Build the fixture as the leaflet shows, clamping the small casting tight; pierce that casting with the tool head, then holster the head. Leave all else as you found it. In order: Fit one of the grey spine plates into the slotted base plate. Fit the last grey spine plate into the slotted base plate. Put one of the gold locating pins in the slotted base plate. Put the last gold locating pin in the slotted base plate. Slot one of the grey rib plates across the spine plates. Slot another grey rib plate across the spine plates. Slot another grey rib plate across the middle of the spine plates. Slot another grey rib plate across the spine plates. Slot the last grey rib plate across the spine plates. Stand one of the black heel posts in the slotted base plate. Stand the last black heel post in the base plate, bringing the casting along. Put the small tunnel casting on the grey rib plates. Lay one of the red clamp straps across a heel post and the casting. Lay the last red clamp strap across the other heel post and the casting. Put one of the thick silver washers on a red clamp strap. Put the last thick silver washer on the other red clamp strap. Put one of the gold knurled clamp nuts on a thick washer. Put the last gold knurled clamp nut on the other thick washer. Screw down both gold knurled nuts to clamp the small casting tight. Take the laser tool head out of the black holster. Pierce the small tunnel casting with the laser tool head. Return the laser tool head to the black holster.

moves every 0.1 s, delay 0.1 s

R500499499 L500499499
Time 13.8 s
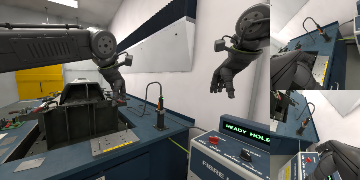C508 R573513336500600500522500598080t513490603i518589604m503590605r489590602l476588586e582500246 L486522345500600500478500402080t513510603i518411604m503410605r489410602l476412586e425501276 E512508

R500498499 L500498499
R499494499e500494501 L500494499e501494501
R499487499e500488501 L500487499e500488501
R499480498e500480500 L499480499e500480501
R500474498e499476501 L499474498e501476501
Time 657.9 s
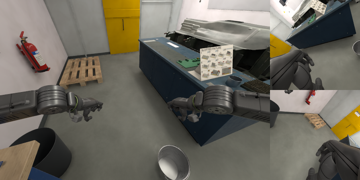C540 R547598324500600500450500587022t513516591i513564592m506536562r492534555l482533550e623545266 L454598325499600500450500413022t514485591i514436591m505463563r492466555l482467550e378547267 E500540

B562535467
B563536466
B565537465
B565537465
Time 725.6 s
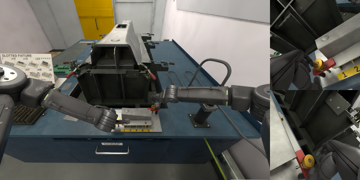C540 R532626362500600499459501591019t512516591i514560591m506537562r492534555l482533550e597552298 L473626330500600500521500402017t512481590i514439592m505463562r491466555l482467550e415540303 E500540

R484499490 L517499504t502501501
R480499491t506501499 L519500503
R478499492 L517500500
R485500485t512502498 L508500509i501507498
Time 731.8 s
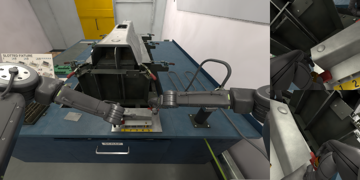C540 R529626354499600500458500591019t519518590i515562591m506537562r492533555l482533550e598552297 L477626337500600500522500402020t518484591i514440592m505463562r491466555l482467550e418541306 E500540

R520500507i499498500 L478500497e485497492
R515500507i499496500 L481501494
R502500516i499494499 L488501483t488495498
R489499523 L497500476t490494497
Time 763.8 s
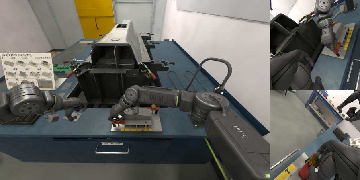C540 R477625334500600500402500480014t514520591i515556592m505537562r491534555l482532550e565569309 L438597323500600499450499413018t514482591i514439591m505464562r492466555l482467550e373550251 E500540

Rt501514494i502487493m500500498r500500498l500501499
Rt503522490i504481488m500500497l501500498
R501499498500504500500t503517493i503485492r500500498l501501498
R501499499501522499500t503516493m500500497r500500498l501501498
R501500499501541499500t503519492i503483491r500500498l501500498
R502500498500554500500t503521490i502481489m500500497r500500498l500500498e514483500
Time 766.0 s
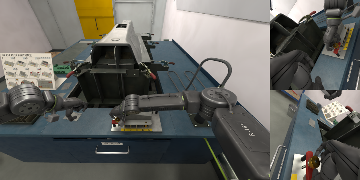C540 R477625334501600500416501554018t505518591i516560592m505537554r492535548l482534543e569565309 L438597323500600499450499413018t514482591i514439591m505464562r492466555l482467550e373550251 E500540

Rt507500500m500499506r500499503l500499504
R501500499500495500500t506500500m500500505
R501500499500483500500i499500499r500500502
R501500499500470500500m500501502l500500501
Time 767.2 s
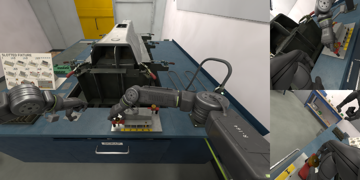C540 R476625334499600500402499481018t513518591i514561591m505537562r492534555l482533550e565569309 L438597323500600499450499413018t514482591i514439591m505464562r492466555l482467550e373550251 E500540

hold
R501500498501499500500t500502500i500499500
R501500498501499499500t501505500i501495501
hold
Rt500499500i500495500
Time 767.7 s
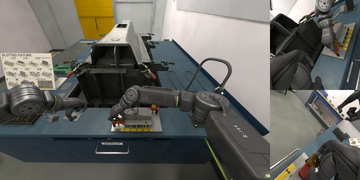C540 R477625334500600500402500480014t514520591i514558592m505537562r492534555l482533550e565569309 L438597323500600499450499413018t514482591i514439591m505464562r492466555l482467550e373550251 E500540

Rt500503499i500496498
Rt501514494i502487493m500500498r500500498l500500498
Rt502519492i503484491m500500497
R501499499500503500500t502514495i502488494r500500497l501500498
R501499499500521500500t503517493i503484492m500500497l501501498
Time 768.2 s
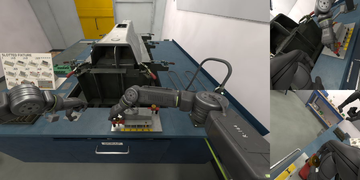C540 R477625334500600500402501480013t513521590i514556591m505537560r492534554l482533548e565569309 L438597323500600499450499413018t514482591i514439591m505464562r492466555l482467550e373550251 E500540

R502499500500542500500t503519492i503482491r500500498
R502500499500555500500t504521490i504480489m500500497r500500498l500500498e513486500
R502500498500557501500t506524487i503477486r500500498l500500498
R501499497501543502500t507525486i498477484m500500497r500500498
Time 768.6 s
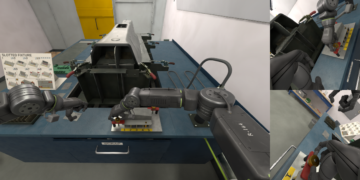C540 R477625334502600500404502526011t509522590i519556592m505537557r492534551l482534546e569565309 L438597323500600499450499413018t514482591i514439591m505464562r492466555l482467550e373550251 E500540

R500499499501525502500t510524487i502477485r500500498l500500498
R501498500501511501500m500500498r500500498
hold
Rt514523486i503477484m500501498r499501499l500501499
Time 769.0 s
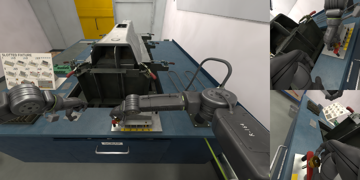C540 R477625334500600500415500553010t505524590i517556592m505537554r492534549l482534544e569565309 L438596323500600499450499413018t514482591i514439591m505464562r492466555l482467550e373550251 E500540

hold
Rt510515494i501485492m500500499
Rt502503499i500497499m500499501r501499500l500499500
Rt500499500i500501500
Rt499498500i499502500
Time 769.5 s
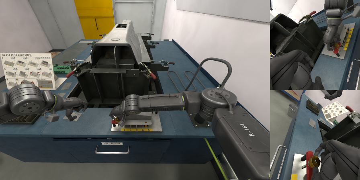C540 R477625334500600500416500554010t505523591i517556592m505537553r492534548l482534543e569565309 L438597323500600499450499413018t514482591i514439591m505464562r492466555l482467550e373550251 E500540

Rt499497500i499502500
Rt499497500i500503500
Rt499496500i500503500
R501500499t504498500i499503500m500500503r499500503l500500503
Rt507499500i498502499m500500505
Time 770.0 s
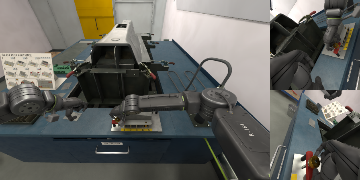C540 R477625334500600500416500554017t504519591i517560592m505537554r492533548l482533543e569565309 L438597323500600499450499413018t514482591i514439591m505464562r492466555l482467550e373550251 E500540

Rt507500500m500500505r499501505l501499505
R501499499500495500500t505500500i498500499m500500505
R501499499500483500500t503500500m500500504r500500503l500500503
R501499499500470500500t502500500
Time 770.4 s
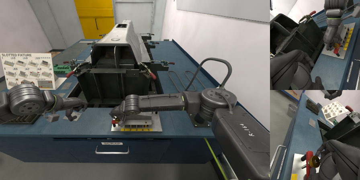C540 R477625334501600500414501551018t512518591i514561591m505536560r491534553l482533548e569565309 L438597323500600499450499413018t514482591i514439591m505464562r492466555l482467550e373550251 E500540

R501499500500460500500r500500502l500500501
R500499500500455501500
R500498500500456502500
R499498499500463502500
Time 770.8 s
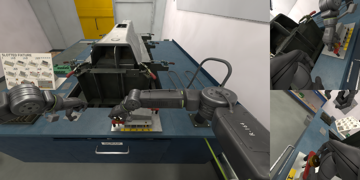C540 R477625334501600500400501508018t513518591i514561591m505536562r491534555l482533550e568566310 L438597323500600499450499413018t514482591i514439591m505464562r492466555l482467550e373550251 E500540

R500498499500476502500
hold
hold
hold
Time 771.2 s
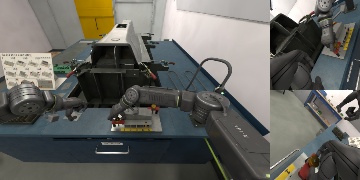C540 R477624334499600500402499481018t513518591i514561591m505536562r491534555l482533550e565569309 L438597323500600499450499413018t514482591i514439591m505464562r492466555l482467550e373550251 E500540

hold
R500500498500500499500t501502500i500499500
Rt501505500i500495500
R500500498
R501500498500500499500t500499500i500495500
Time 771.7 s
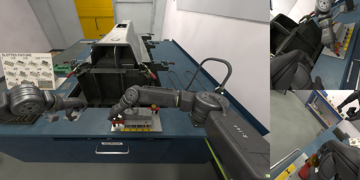C540 R477625334500600500402500481015t514520591i514558591m505536562r491534555l482533550e565569309 L438597323500600499450499413018t514482591i514439591m505464562r492466555l482467550e373550251 E500540

Rt500499499i500499500
Rt501509496i502491496m500500499r500500499l500500499
Rt502518493i503485492m500500497r500500497l501500498
R501499499500503500500t502513496i502489495
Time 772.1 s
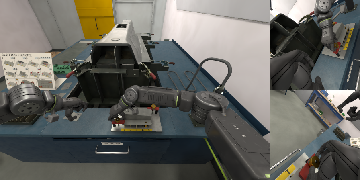C540 R477625334501600500402501481013t513520590i515556591m505536561r491534555l482533549e565569309 L438597323500600499450499413018t514482591i514439591m505464562r492466555l482467550e373550251 E500540

R501499499500520500500t502511496i502490495m500500497l501500498
R501499500501540500500t502513495i502488494m500500497r500500498l501500498
R501500499500554500500t503516493i502485492r500500498e513485500
R501500498500558501500t505519492i503482490m500500497r500500498l500500498
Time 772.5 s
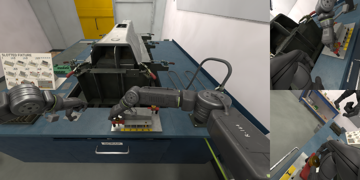C540 R477625334502600500400502509012t511521590i515556591m505536557r492534552l483533547e568565310 L438597323500600499450499413018t514482591i514439591m505464562r492466555l482467550e373550251 E500540

R500499498500545502500t506521490i504481488r500500498l500500498
R501498499501526502500t509523489i505479487m500500498r500500498
Rt511523488m500500498r500501498l500501498
Ri504479486m500501498r500501498
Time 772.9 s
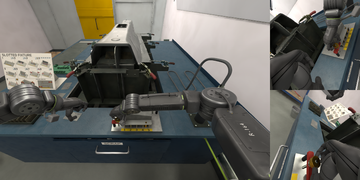C540 R477625334500600499415501552011t507523590i515556591m505537555r492534550l482533545e569565309 L438597323500600499450499413018t514482591i514439591m505464562r492466555l482467550e373550251 E500540

hold
R501499500
Rt508515494i502486492
Rt501503499i500497499
Rt500499500i500501500
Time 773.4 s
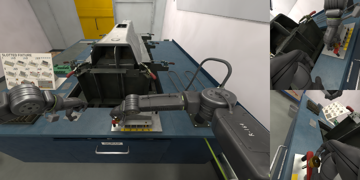C540 R477625334500600499415501553011t507523590i516556592m505537553r492534548l482534543e569565309 L438597323500600499450499413018t514482591i514439591m505464562r492466555l482467550e373550251 E500540

Rt499498500i499502500
Rt500497500i500502500
Rt500497500i500503500
Rt500497500
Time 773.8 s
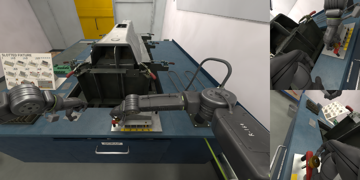C540 R477625334500600500416501554015t506520590i515558592m505537553r492534548l482534543e569565309 L438597323500600499450499413018t514482591i514439591m505464562r492466555l482467550e373550251 E500540

Rt503498500i499502500m500499503r500500502l500500501
Rt505499500m500499506r500499505l500499504
Rt506500500m500499506
Rm500500505
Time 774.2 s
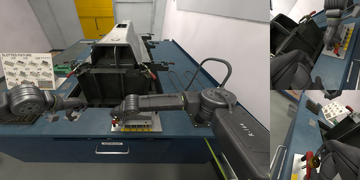C540 R477625334500600500416501554018t510518590i515560592m505536558r492533552l482533547e569565309 L438597323500600499450499413018t514482591i514439591m505464562r492466555l482467550e373550251 E500540

Rt503500500i499500500m500500504r500500502l500500501
Rr500500502l500500501
hold
R501498499l500500501
R501488499r500500501l500500502
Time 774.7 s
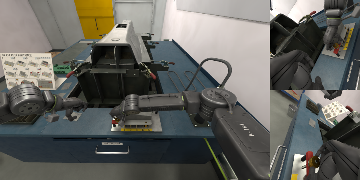C540 R477625334500600500416501554018t513518590i514560592m505536562r492533554l482533548e569565309 L438597323500600499450499413018t514482591i514439591m505464562r492466555l482467550e373550251 E500540

R501473499
R506458498500501500500
R513449497500503500500
R530456494500506500500
